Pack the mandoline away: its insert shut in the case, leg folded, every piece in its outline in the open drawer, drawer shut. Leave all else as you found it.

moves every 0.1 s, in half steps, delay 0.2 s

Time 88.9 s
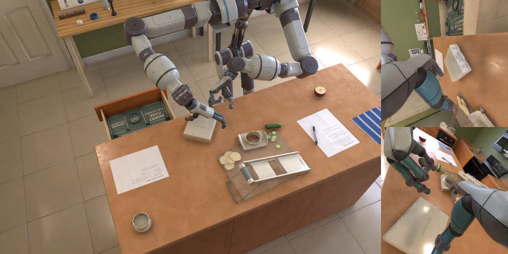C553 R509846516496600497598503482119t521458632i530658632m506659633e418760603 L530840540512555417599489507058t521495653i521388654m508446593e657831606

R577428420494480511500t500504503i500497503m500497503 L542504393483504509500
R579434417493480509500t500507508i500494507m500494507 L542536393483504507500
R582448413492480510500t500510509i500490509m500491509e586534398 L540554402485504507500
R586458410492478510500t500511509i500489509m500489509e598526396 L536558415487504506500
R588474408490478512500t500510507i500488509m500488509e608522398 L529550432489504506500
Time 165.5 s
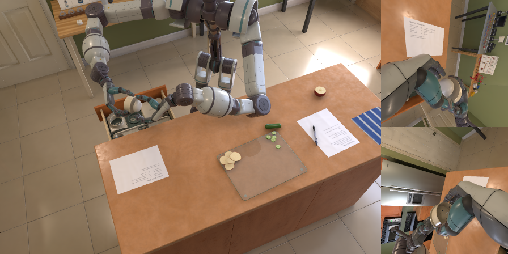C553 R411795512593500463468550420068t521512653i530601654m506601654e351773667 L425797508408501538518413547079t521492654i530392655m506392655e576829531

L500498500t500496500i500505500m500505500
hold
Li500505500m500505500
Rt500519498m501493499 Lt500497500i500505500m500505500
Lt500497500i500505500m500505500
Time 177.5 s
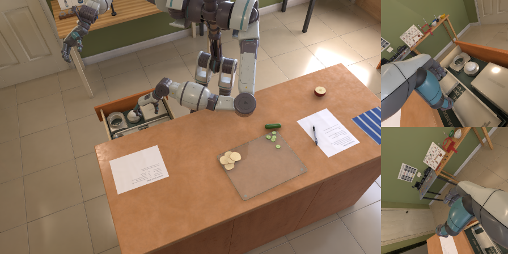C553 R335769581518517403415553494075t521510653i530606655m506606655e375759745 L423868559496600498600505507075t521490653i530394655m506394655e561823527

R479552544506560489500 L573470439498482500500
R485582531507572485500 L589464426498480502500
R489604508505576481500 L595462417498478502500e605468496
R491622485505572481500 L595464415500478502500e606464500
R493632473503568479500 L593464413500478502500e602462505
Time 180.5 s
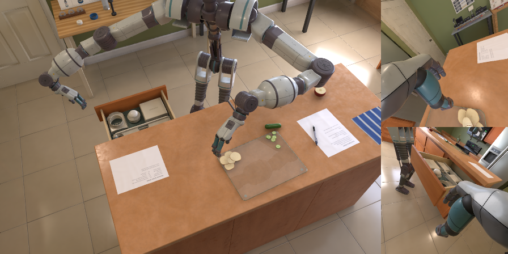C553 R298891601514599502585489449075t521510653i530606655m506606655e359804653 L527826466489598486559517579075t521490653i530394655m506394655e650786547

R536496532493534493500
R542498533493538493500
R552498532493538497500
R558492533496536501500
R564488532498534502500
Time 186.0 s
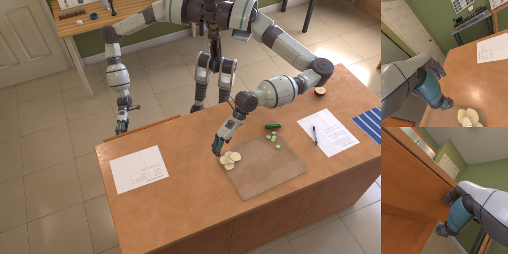C553 R374916548497564424497423436076t521511653i530607655m506606655e362815677 L527825466490598486559518579075t521490653i530394655m506394655e650786547

R513500467i501502499
R513500471i501501500
R512500474
R510500476
R508500478
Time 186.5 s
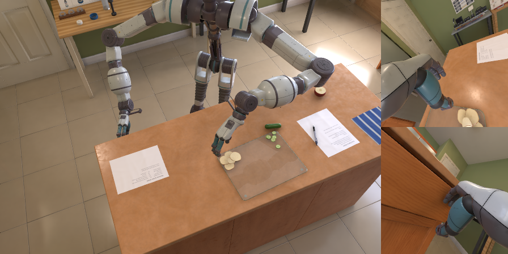C553 R378915540497564424496423436075t521511653i530607654m506606655e363818673 L526825466490598486559518579075t521490653i530394655m506394655e650786547

R507502483
R507502485
R507502485i500501500
hold
hold
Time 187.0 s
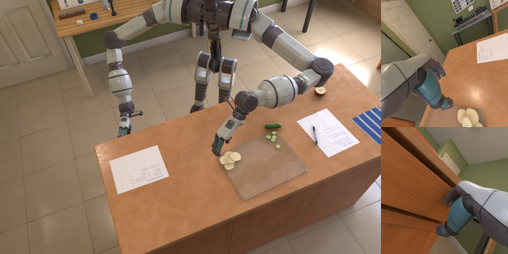C553 R379915536497564423496423436075t521511653i530606654m506606655e364820670 L527825466490598486559518579075t521490653i530394655m506394655e650786547

hold
R500500500
Ri500500501e497496494
hold
hold
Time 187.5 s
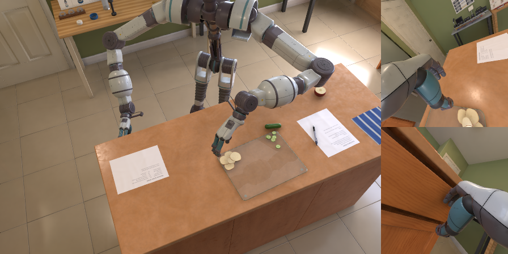C553 R380916534497564424496423436075t521511653i530607654m506606655e364821669 L527825466490598486559518579075t521490653i530394655m506394655e650786547

hold
R499500496
R501500494i501500499
R505500491
R504500489
R506502489
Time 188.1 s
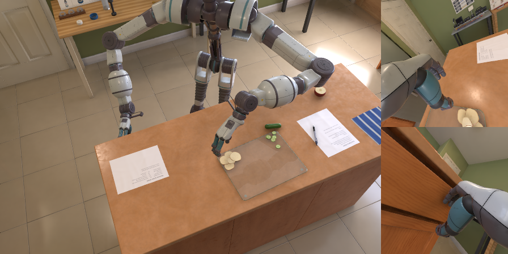C553 R380915534497564423496423436074t521511653i530605655m506606655e364820669 L527825466490598486559518579075t521490653i530394655m506394655e650786547

R506500487
R506500489i500503500
R506500489
R504500489
R504500489
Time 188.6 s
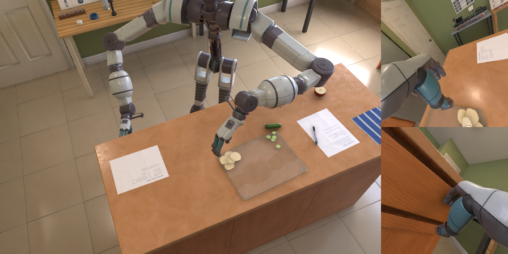C553 R381915532497564424496423436074t521511653i530604654m506606655e365821667 L527825466490598486559518579075t521490653i530394655m506394655e650786547

R504500489i501504501
R506500487
R506500487
R506500487i501504500
R504500489
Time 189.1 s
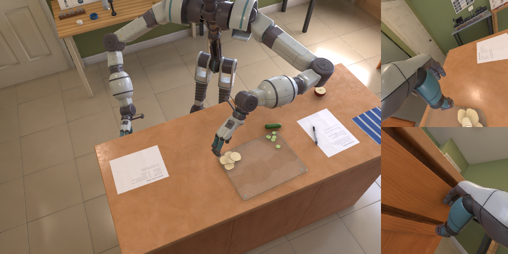C553 R382916529497564424496424436074t521511653i530605655m506606655e365822666 L526825466490598486559518579075t521490653i530394655m506394655e650786547

R504500489i500504499
R504500489
R506500489
R500500500i501506500
hold
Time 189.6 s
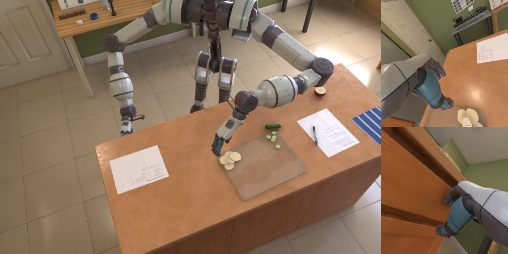C553 R383915527497564423496423436074t521511653i529604654m506606655e366823665 L526825466490598486559518579075t521490653i530394655m506394655e650786547

hold
Ri501505500
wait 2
R491490520t500499500i501506500
R481482544t500495500i501510500m500504500
R471474566t500492500i500509500m500507500
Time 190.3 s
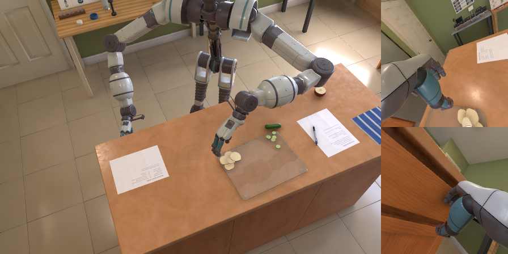C553 R383915528497564424496423436075t521511653i530606654m506606655e366823665 L527825466490598486559518579075t521490653i530394655m506394655e650786547

R470472574t500489500i499506500m500510500
R467470579t500491500i499504500m500509500
R468472574
R474476561i500501500
R481482544
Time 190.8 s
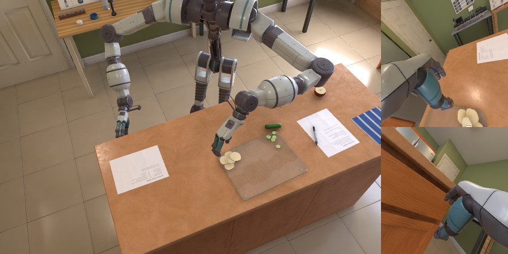C553 R376909545497565424497424436098t521499653i530618655m506617655e361814678 L527825466489598486559518579075t521490653i530394655m506394655e650786547

R492492524
hold
R500500500
hold
hold
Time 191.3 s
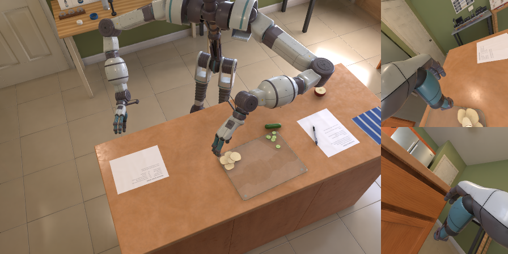C553 R373906553497565424497424436101t521497653i530619655m506618655e359808685 L527826466490598486559518579075t521490653i530394655m506394655e650786547

hold
hold
hold
hold
hold
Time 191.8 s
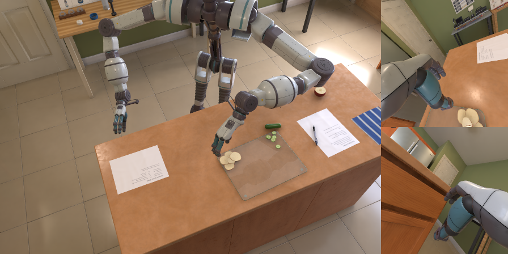C553 R373905553497564424497424436101t521498653i530619655m506618655e359808685 L527825466490598486559518579075t521490653i530394655m506394655e650786547

hold
hold
hold
hold
hold
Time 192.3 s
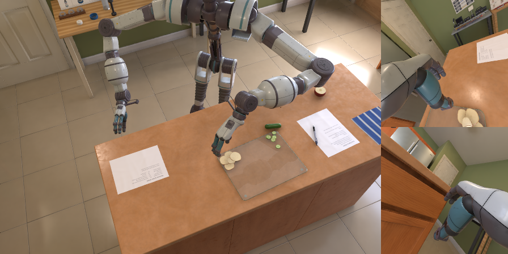C553 R373906553497565424497424436101t521498653i530619655m506618655e359808685 L527825466490598486559518579075t521490653i530394655m506394655e650786547

done
